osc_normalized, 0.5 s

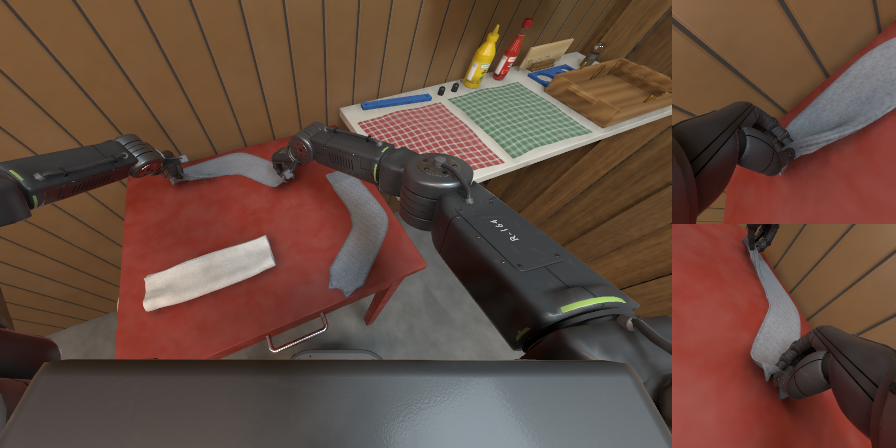R 623 151 825, 5 5 -100, 61 79 7, 0, tips 14 37 101, 17 50 104, 3 50 104, -10 47 102, -23 49 92. L 622 460 826, 6 3 -100, -91 -41 -7, 0, tips 14 -36 102, 18 -48 104, 3 -49 104, -10 -45 102, -23 -47 92. Base. Head 0 57. Camera 125 4 1347, 54 0 -84, 0 -100 0

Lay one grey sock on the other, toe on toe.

[-0.277, -0.255, 0.451, -0.028, 0.039, -0.273, 0.99, -0.001, 0.013, -0.002, 0.001, -0.013, 0.003, -0.001, -0.013, 0.000, 0.000, -0.008, 0.000, 0.000, -0.006, 0.000, 0.060, -0.368, 0.452, 0.015, -0.034, -0.287, 1.00, 0.000, -0.006, 0.002, -0.001, 0.006, -0.004, 0.005, 0.008, -0.004, 0.000, 0.007, 0.000, -0.001, 0.007, 0.000, 0.000, 0.000, 0.000, 0.000, 0.000]
